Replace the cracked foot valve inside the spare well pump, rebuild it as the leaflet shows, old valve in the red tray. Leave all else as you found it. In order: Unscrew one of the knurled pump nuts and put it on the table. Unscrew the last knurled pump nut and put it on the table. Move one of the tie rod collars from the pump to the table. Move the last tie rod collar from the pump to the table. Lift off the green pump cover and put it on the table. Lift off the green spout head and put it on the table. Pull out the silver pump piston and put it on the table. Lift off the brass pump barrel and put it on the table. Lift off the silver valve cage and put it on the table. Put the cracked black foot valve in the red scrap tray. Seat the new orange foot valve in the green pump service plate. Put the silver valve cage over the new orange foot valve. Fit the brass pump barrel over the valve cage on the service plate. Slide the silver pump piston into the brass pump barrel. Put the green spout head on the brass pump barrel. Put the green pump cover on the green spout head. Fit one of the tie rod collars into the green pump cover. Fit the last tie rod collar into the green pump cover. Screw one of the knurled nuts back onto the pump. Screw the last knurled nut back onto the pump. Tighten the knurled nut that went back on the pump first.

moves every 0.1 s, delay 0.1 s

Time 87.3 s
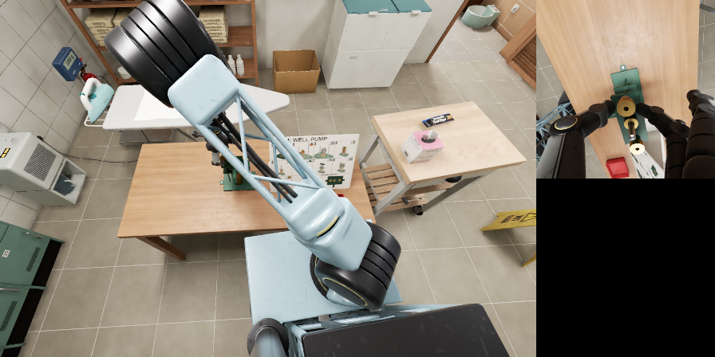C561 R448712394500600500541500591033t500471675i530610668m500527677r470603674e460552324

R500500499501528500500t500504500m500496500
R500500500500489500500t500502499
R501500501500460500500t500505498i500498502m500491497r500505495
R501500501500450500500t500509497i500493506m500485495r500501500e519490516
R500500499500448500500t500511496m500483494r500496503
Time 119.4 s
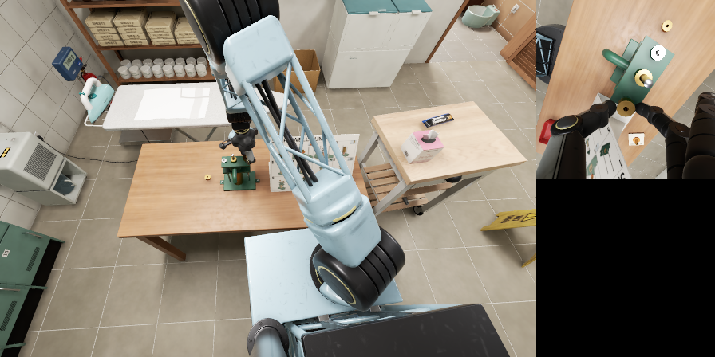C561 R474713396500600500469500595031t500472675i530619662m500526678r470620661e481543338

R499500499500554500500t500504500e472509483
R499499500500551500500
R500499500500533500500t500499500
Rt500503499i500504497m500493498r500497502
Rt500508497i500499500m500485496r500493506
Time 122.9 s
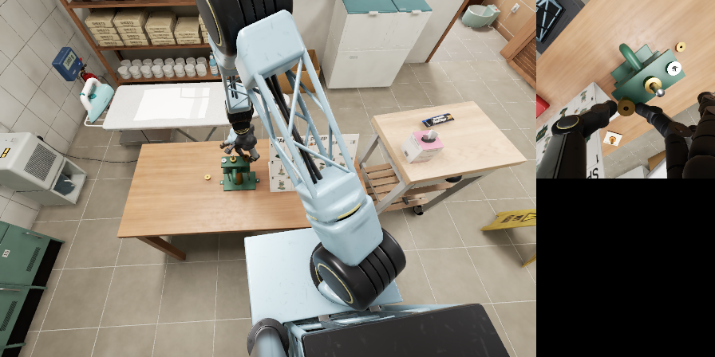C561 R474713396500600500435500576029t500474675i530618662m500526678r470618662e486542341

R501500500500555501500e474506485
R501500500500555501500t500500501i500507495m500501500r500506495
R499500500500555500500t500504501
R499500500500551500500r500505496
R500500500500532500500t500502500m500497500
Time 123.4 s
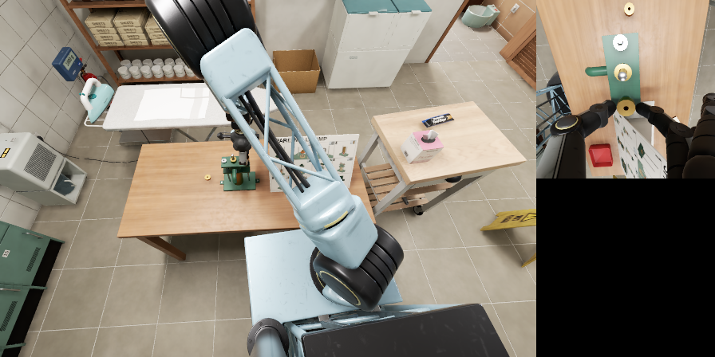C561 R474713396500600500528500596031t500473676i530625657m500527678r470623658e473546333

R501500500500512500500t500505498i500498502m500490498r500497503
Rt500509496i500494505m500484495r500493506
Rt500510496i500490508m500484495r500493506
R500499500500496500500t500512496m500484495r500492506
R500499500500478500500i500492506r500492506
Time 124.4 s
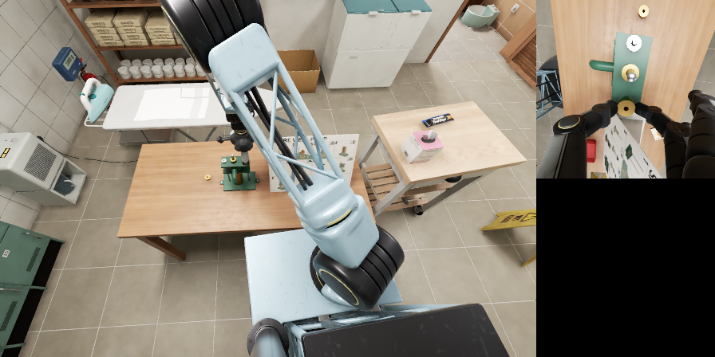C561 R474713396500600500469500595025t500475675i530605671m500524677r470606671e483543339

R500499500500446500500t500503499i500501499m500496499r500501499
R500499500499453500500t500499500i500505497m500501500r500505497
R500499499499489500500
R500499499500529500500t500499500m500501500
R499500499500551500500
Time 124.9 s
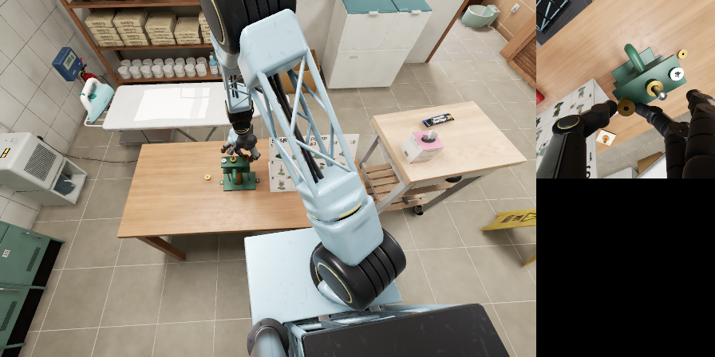C561 R473713396500600500422500562028t500474676i530606671m500526678r470607670e488541342

R500500500500555500500t500497500m500502500e473506484
R501500501500555500500m500502500
R500500500500555500500t500501500i500518487m500498500r500517487
R500500500500555500500t500507499i500514490m500491498r500513491
R500500500500547500500t500511497i500503498m500484495r500502498
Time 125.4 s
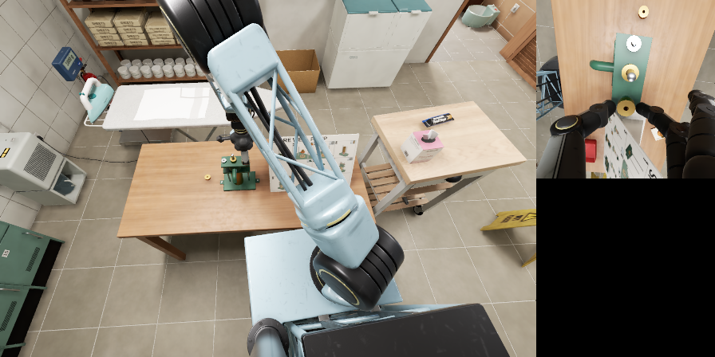C561 R474712396500600500508500600031t500472676i530615665m500526678r470616664e476545335

R500500500501511500500t500499500i500506495m500501500r500505495
R501500500500471500500t500503499i500503497m500495499r500503497e510495506
R501499500500449500500t500507498i500499500m500488497r500499501
R501500500500444500500t500511497i500493506m500483495r500493506
R500500499500445500500i500492506r500492506
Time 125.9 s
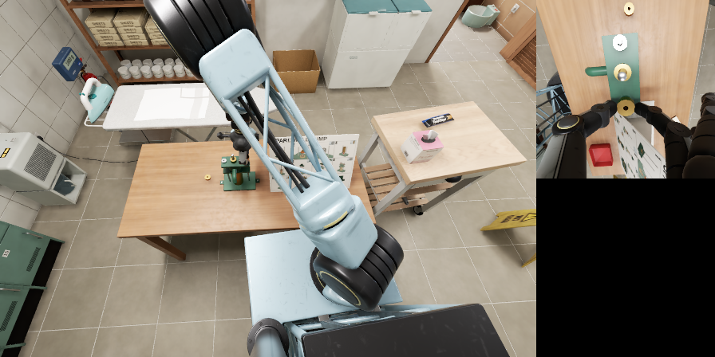C561 R474713396500600500489500599025t500475675i530619661m500523677r470619661e480543338

R500500500500445500500t500508497i500495503m500488496r500496503
R500500500500445500500t500502499i500500499m500496499r500502498
R500500500500453500500t500499500i500502498m500501500r500505496
R500500499500489500500t500499500i500507495
R500500499500529500500t500499500r500503498
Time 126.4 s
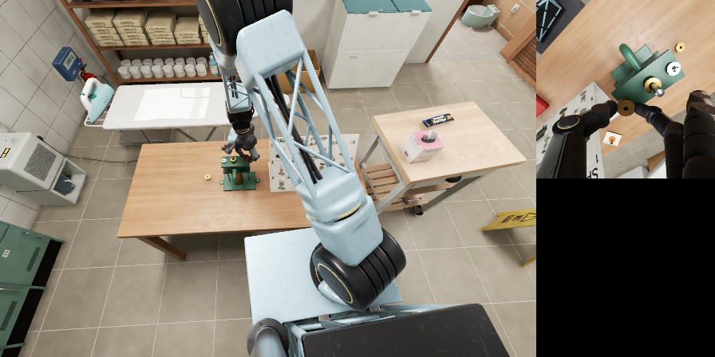C561 R474713396500600500415500553027t500474675i530609669m500525678r470617663e490541343

R499500499500551500500t500498500m500501500e474505485
R500500500500556500500t500496500i500505496m500502500
R501499501500556500500i500505496
R501500500500555500500t500500501i500509492r500505496
R500500500500554500500t500504500i500508493
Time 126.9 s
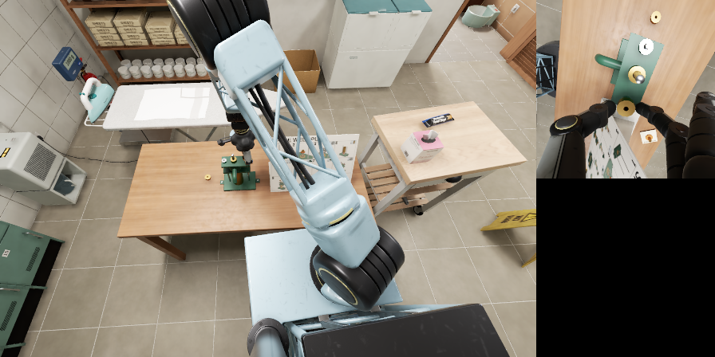C561 R474712396500600500489500599033t500471675i530618663m500527678r470620661e478544336

R499500500500550500500e474509484
R500499500500532500500t500501500m500499500r500501499
R500500500500513500500t500504499i500501499m500492498r500499501
Rt500508497i500496503m500485496r500495504
Rt500511496i500492507m500482494r500492507
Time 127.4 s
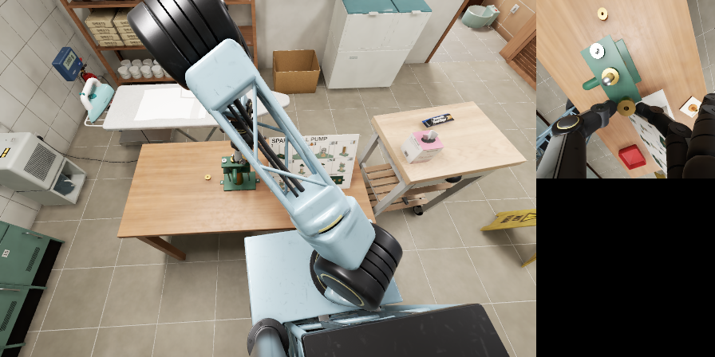C561 R474713396500600500546500589027t500474676i530622659m500525677r470624658e471547332

R500500500501495500500i500491507m500485495
R500499500500477500500t500511497i500493505m500485495r500492506
R500499500500458500500i500495504r500491506
R501500500500447500500i500494504r500493505
R501499500500445500500i500495503r500492505
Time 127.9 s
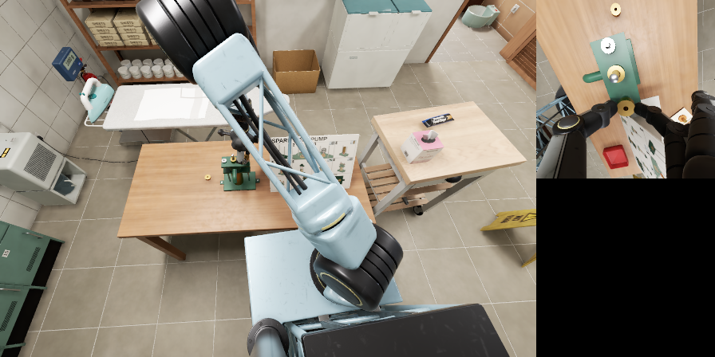C561 R474713396500600500508500600025t500475675i530610669m500523677r470611668e478544336

R500499500500446500500r500492505e523494513
R500500500500446500500t500508497m500488496r500496502
R500500499500445500500t500503499i500501499m500496499r500502499
R500500500499452500500t500499500i500502499m500501500r500506497
R500500500499489500500
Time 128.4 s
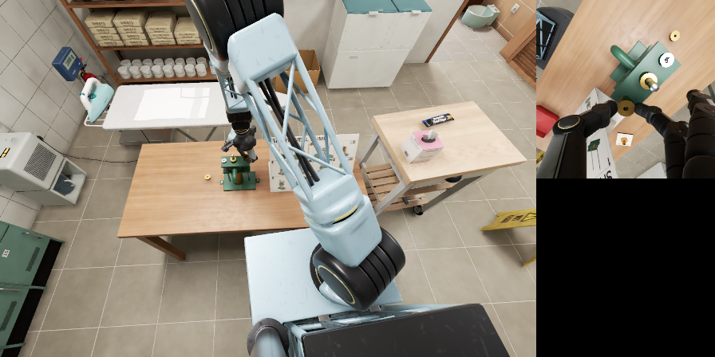C561 R474712396500600501422500562026t500475675i530606671m500524677r470606671e490541343

R500500499500530500500t500499500
R499500499500552500500t500499500m500501500
R500499500500555500500t500497500m500502500e473506484
R501500501500555500500
R500500500500555500500t500501500i500517487m500498500r500515488
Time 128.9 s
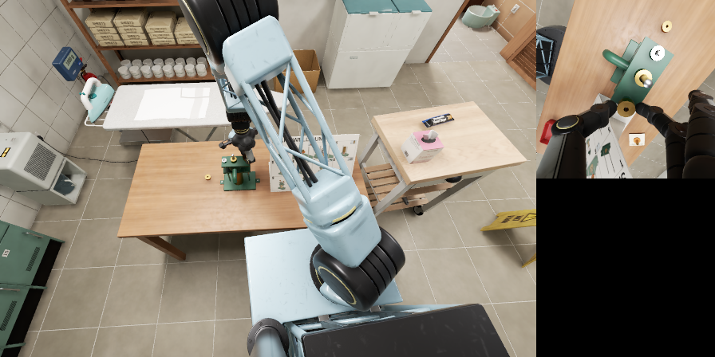C561 R474712396500600500469500595031t500472676i530608670m500527678r470610669e480543337

R499500500500555500500t500506499i500513490m500491498r500512490
R500499500501547500500t500511497i500505496m500485495r500505496
R501500500501510500500t500499500i500506495m500501500r500505495e492502495
R501500499500471500500t500503499i500503497m500495499r500502498
R501500500500449500500t500507498i500497502m500488497r500496503
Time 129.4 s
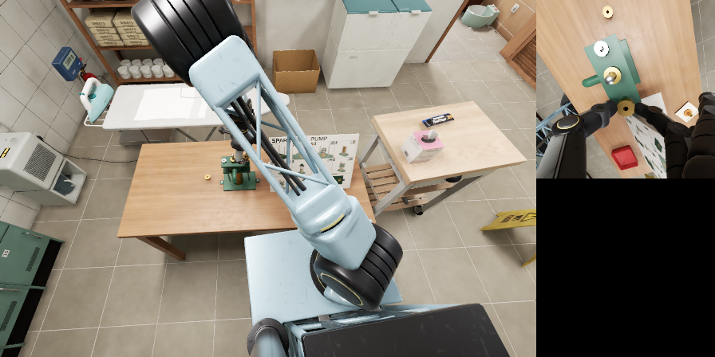C561 R474712396500600500527500596028t500474675i530622660m500525677r470621660e475545334

R501500500500445500500t500510497i500492506m500483495r500492506
R500499500500445500500i500493505m500485495
R500500500500445499500t500508498i500499501m500488496r500496503
R500500500500445500500t500502499i500504497m500496499r500502499
R500500499500453500500t500499500i500507495m500501500r500505497
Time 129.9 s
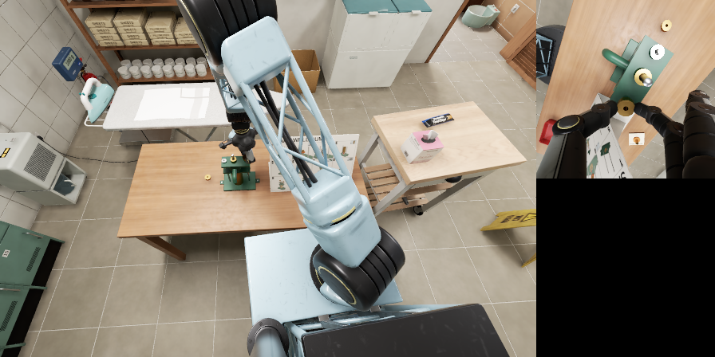C561 R474713396500600500435500576025t500475675i530609670m500523677r470614665e488541342

R500500499499489500500t500499500e503500502
R500500499499529500500t500499500m500501500
R499500499500551500500t500498500r500501499
R500500500501556500500t500497500m500501500r500502498
R501500501500555500500t500497500i500501499r500503497
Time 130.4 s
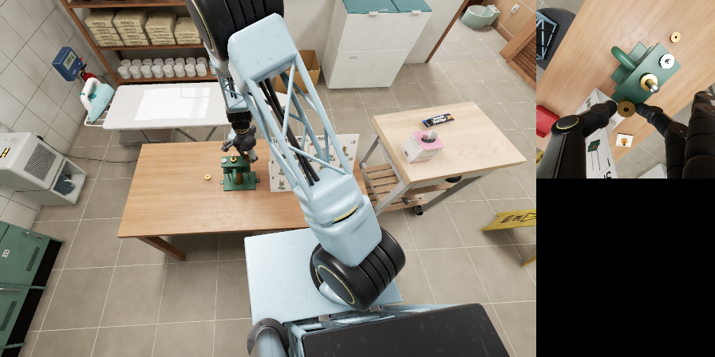C561 R474712396500600500451500587030t500473675i530615666m500526678r470619662e483542339

R500500500500555500500t500500501i500510491m500501500r500506495e473508484
R500500500500554500500t500503501
R500499500500551500500
R500499500501533500500t500501500i500507494m500499500
R500500500t500504498i500504496m500492498r500500499
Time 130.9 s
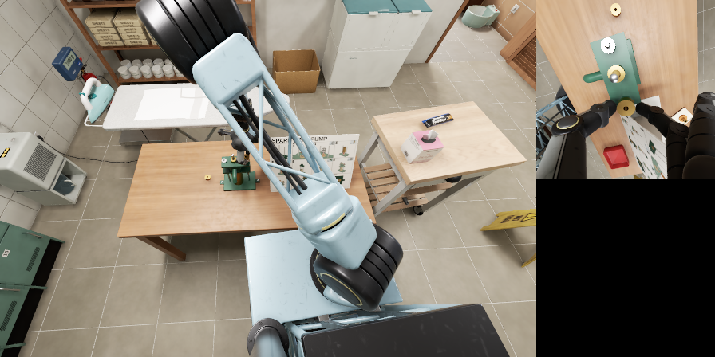C561 R474712396500600499542501591031t500473676i530619662m500527678r470623659e471546332

R500500500500501500500t500508497i500499501m500486496r500496503
Rt500511496i500493505m500482494r500492506
Ri500492506m500484495r500493506
R500499500500496500500t500511497i500493505r500495503
R500500500500478500500i500492505r500498502e507497504
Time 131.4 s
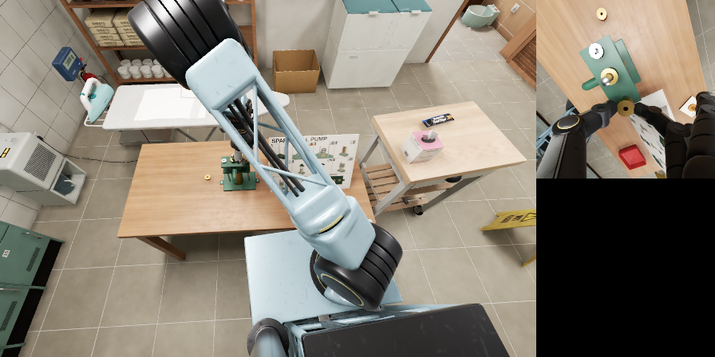C561 R474713396500600500546500589025t500475675i530614666m500523677r470612668e471546332

R501500500500458500500i500492505r500497502
R501499500500447500500i500492505r500493504
R501500500500445500500i500492505m500484495r500494503
R500500500500445500500
R500500500500446500500t500508497i500497501m500488496r500498501
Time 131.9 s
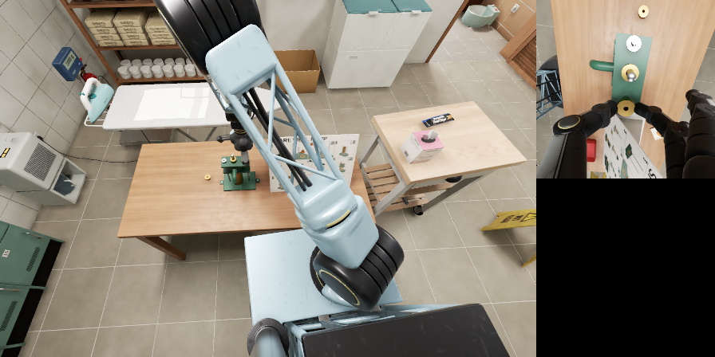C561 R474712396500600500469500595025t500475675i530602673m500523677r470604672e483542339

R500500500499446500500t500503499i500502499m500496499r500501500e522496513
R500500500499453500500t500499500i500504498m500501500r500502499
R500500500500489500500
R500500500500529500500t500499500
R500500499500551500500t500499500m500501500
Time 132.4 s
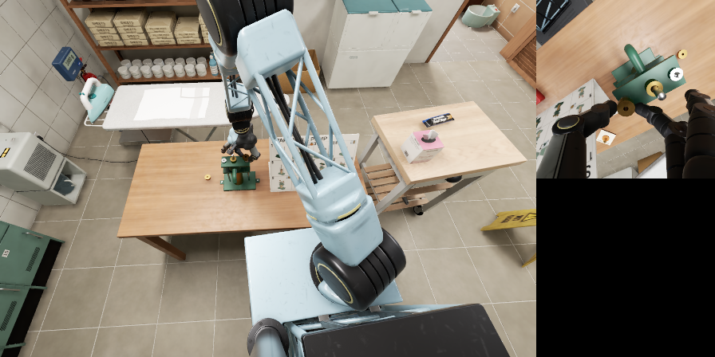C561 R473712396500600500422500562028t500474676i530604672m500525677r470605672e487541341

R499500499500555500500t500497500m500502500
R500500500500555500500m500502500
R501500500500555500500t500501500i500520485m500499500r500519486e473508484
R500500500500555500500t500507499i500516488m500491498r500515489
R499499500501547500500t500511497i500505496m500485496r500504497
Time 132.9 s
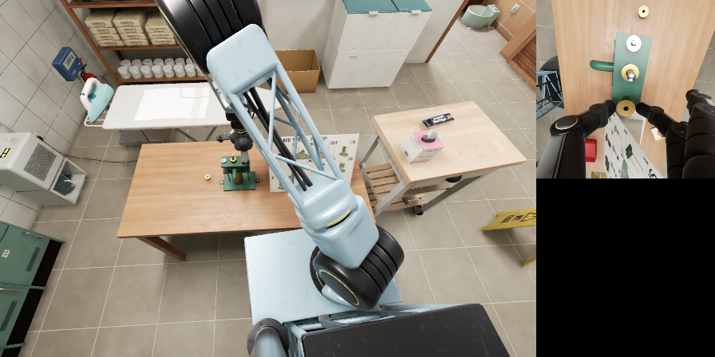C561 R474712396500600500509500600031t500472676i530614666m500527677r470614665e475545334

R500499500501511500500t500499501i500507494m500502501r500507494
R501500500500471500500t500502499i500505496m500496499r500505496
R501500500500449500500t500507498i500499501m500489497r500499501e521492514
R501500500500444500500t500511496i500492506m500483494r500492506
R500499500500444500500m500485495
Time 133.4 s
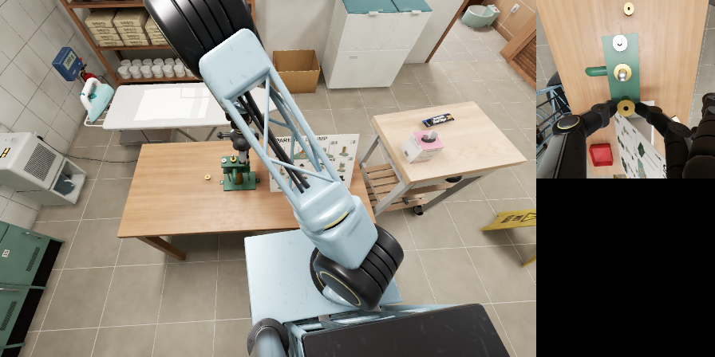C561 R473713396500600500489500599025t500475675i530620661m500523677r470620661e479543337

R500500500500445500500t500508498i500496503m500488497r500496503
R500500500499446500500t500502499i500503498m500496499r500503498
R500499499500453500500t500499500i500505496m500501500r500505496
R500500500500489500500t500499500
R500500499500529500500t500499500m500501500e485503491
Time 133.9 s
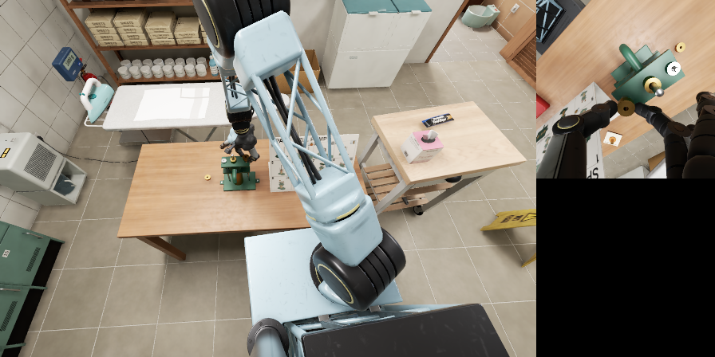C561 R474712396500600500415500553027t500474675i530618663m500525678r470618662e490541343

R499500499500551500500t500498500
R499499500500555500500t500497500m500502500
R501499501500555500500t500497500
R501500500500555500500t500500501i500506496r500506496e473509484
R500501500500555500500t500504500
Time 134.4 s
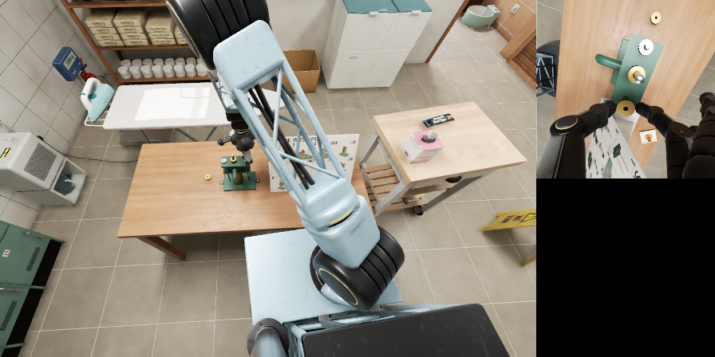C561 R474712396500600500488500599033t500471675i530619661m500527678r470619661e477544336

R499500500500551500500
R500499500500532500500t500501500m500498500r500501499
R501500500501512500500t500505499i500496503m500491498r500496503
Rt500509497i500493506m500485495r500493506
R501500500500500500500t500510497i500492506m500484495r500492506
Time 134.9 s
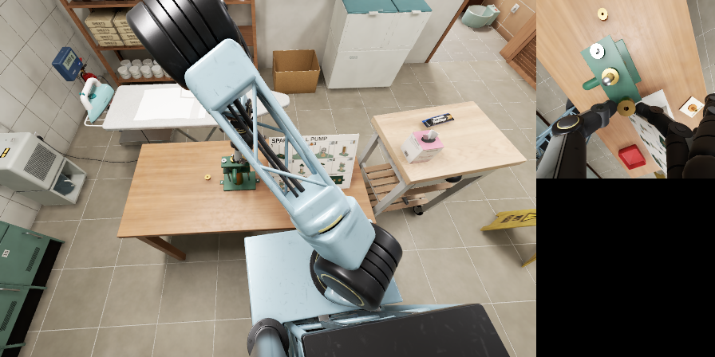C561 R474712396500600500546500589027t500474676i530622659m500525677r470622659e471546332

Rt500511496i500492506m500484495r500492506
Ri500492506r500492506
Ri500492505r500492505
Ri500492505r500492505
Ri500492505r500492505
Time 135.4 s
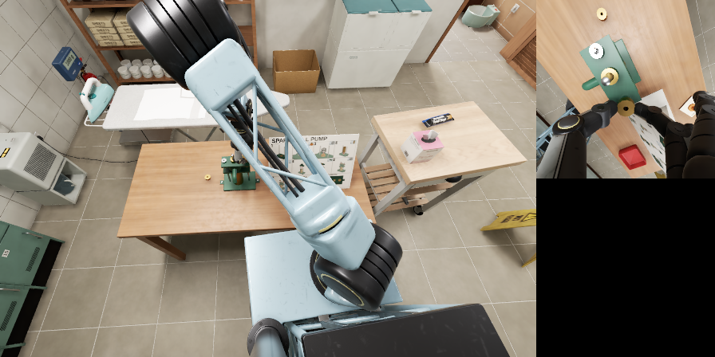C561 R474712396500600500546500589025t500475675i530610668m500524677r470610668e471546332

R501499500i500492505r500492505
Ri500492505r500492505
Ri500492504r500492504
hold
hold
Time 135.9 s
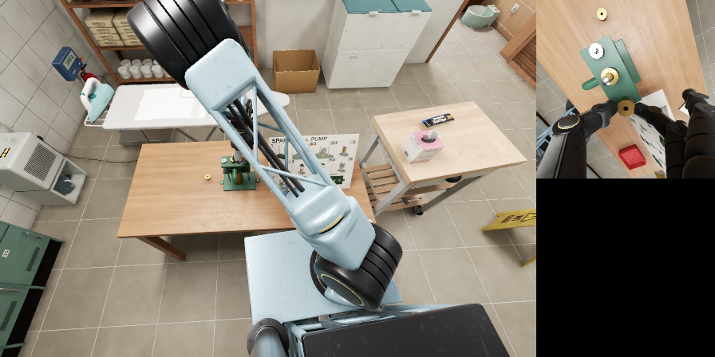C561 R474712396500600500546500589025t500475675i530598675m500523677r470598675e471546332

R501499500500478500500i500498501r500497501e507496504
R501499500500456500500
R501499500500445500500
R501499500500445500500
R501499500500445500500
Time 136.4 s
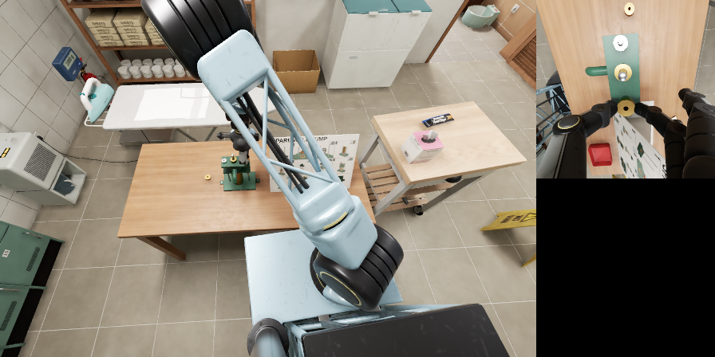C561 R474712396500600500488500599025t500475675i530595676m500524677r470594676e480543337

R501499500499446500500t500508498m500488497
R501499499499446500500t500503499m500496499
R500499499500453500500t500499500m500500499e518497510
R500500499500489500500m500500499
R500500499500529500500t500499500m500500499
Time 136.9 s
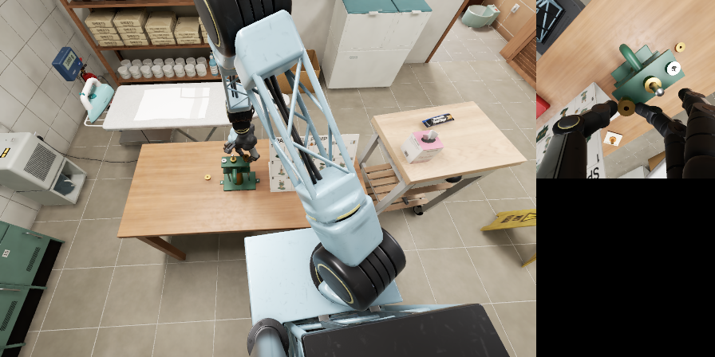C561 R474712396500600500416500554028t500474675i530595676m500526678r470594676e489541342

R500500500500551500500t500498500
R500499500500555500500t500497500m500501500
R500499500500555500500m500501500
R500500500500555500500t500501500i500530481m500502501r500530481e472508484
R500501500500554500500t500499500m500501501
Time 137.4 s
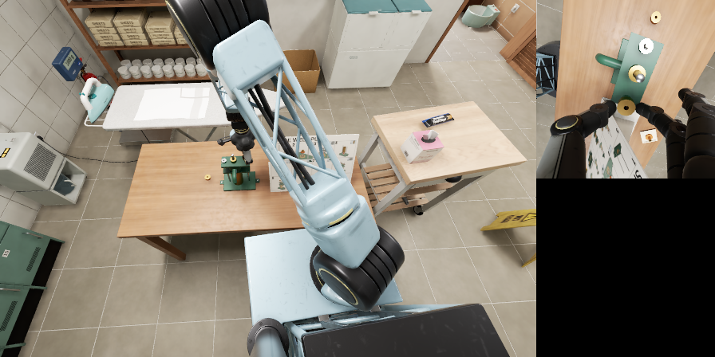C561 R474712396500600500489500599032t500472675i530596676m500527677r470595676e477544335

R500500500500547500500t500504499i500521486m500494499r500521486
R500500500500511500500t500500501i500508493m500499500r500508493
R500500500500471500500t500504500m500497500
R501500500500449500500t500502500i500500499m500496499r500501499e522492512
R501500500500445500500t500507498i500499501m500488497r500496504
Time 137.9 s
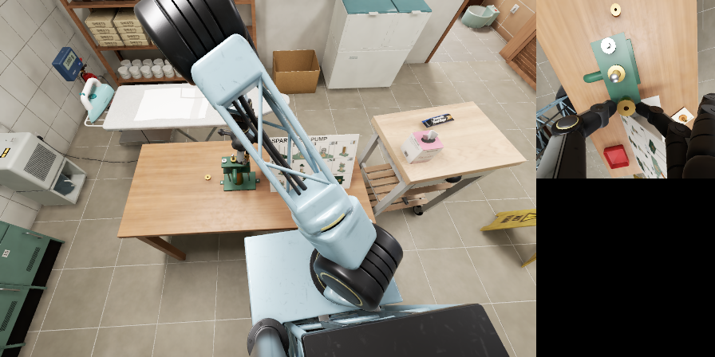C561 R474712396500600500509500600029t500474676i530621660m500526678r470624657e477544335

R500499500500445500500t500510496i500496503m500483494r500493506
R500499500500445500500t500507497i500497503m500488496r500495504
R500499499500445500500t500502500i500501500m500497499r500501499
R500499499500452500500t500498500i500505496m500501500r500505495
R500499499500489500500m500501500e503499502
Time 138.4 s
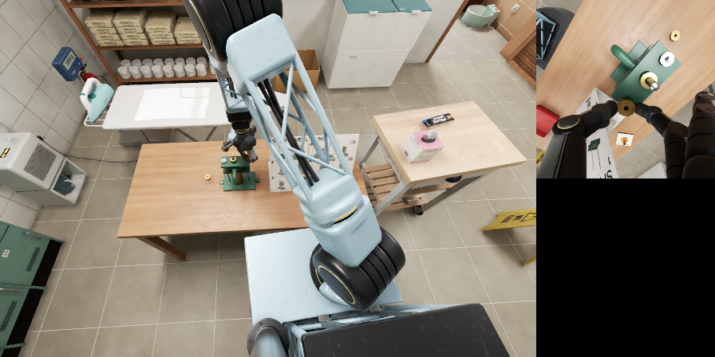C561 R474712396500600500422500562026t500475675i530617664m500525677r470619661e489541342

R500500499500529500500t500498500m500501500
R499500499500551500500t500498500i500501499m500501500
R500500500500556500500t500497501m500502500
R501499501500556501500m500502500e474507485
R501500500500555501500t500501500i500505495m500499500r500502499
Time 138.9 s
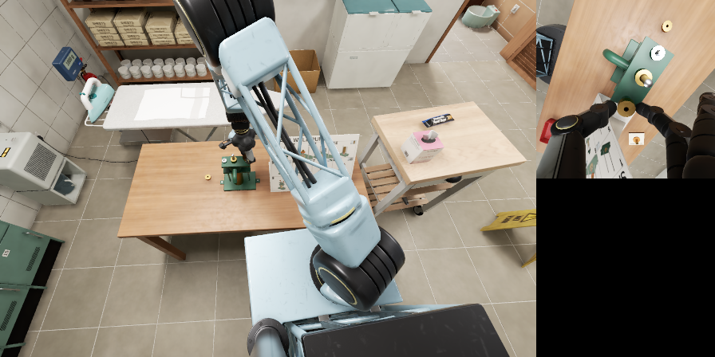C561 R474712396500600500470500595032t500472676i530620662m500527678r470623657e479543337

R500500500500554500500t500505500m500496500
R500500500500550500500r500501500
R500500500500532500500m500496500
R500500500500513500500t500502499m500497499r500499501
Rt500506498i500497503m500490497r500496504
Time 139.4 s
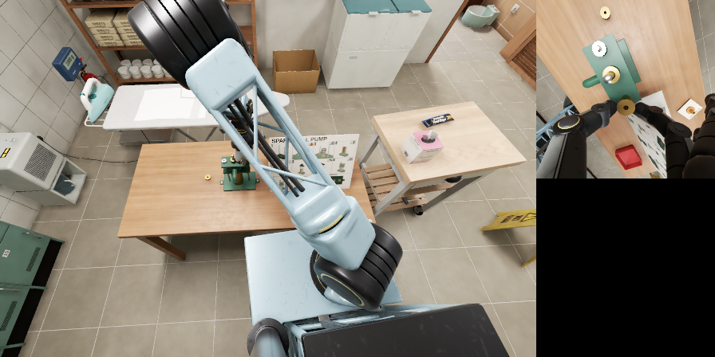C561 R474712396500600500546500589029t500474676i530624657m500526678r470625656e471547332

Rt500510496i500494505m500484494r500493506
R500500500500495500500t500512496i500493506m500483494r500493506
R500500500500478500500t500512496i500492506r500492506
R500499500500458500500i500492506r500492506
R500499500500447500500i500492506r500492506e522492512
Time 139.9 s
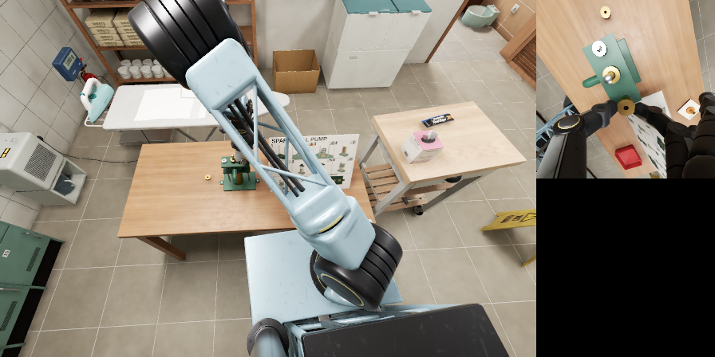C561 R474712396500600500527500596026t500475675i530616664m500524677r470616664e475545334

R500499500500445500500i500492505r500492505
R500499500500445500500i500492505r500492505
R500500500500446500500i500492505m500483494r500493504
R500500499500446500500i500492505r500492504
R500499499500449500500i500492504
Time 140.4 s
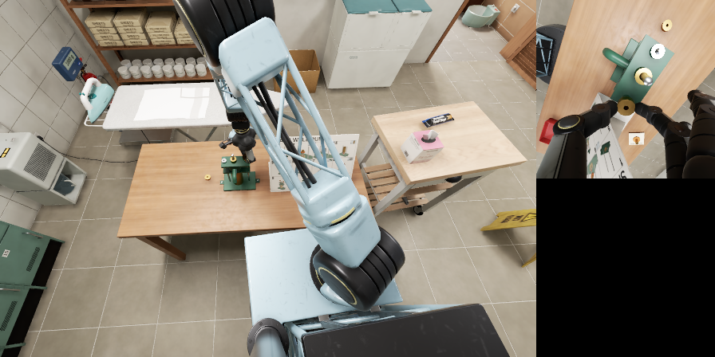C561 R474712396500600500435500576026t500475675i530604672m500525677r470604672e487541341

R500499499500467500500i500493503r500494503
R500498498499487500500i500495502r500494503
hold
R500498498
hold
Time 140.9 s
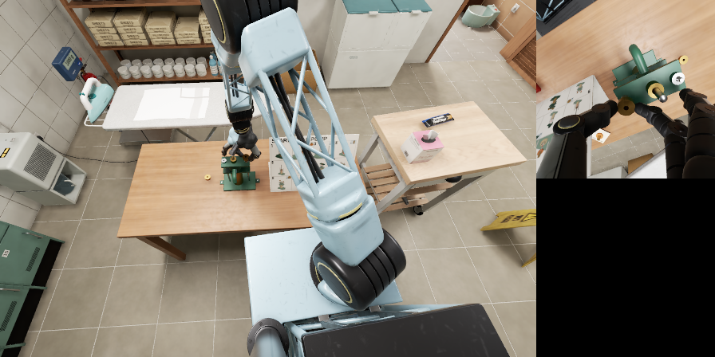C561 R474712396500600500411500545026t500475676i530596676m500525677r470595676e491540343

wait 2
R500500499500500500500
hold
R500499499
hold
R500500500500500500500
hold
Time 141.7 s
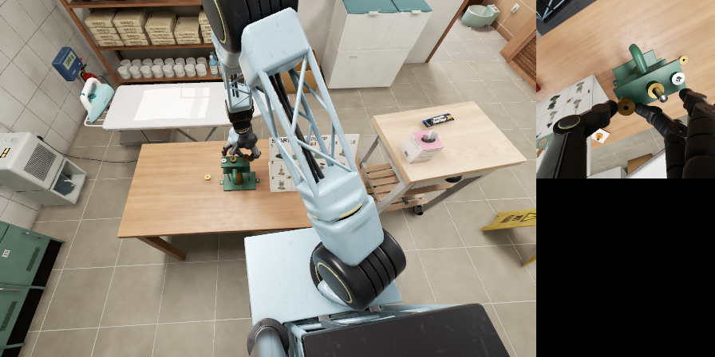C561 R474712396500600500410500544026t500475676i530596676m500524677r470595676e491541344

hold
hold
R500500500500500500500
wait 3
R500498499500502500500t500509497i500499501m500486496
R500497498500507500500t500503499i500499500m500495499
R500498498500524500500t500499500i500500499m500500499
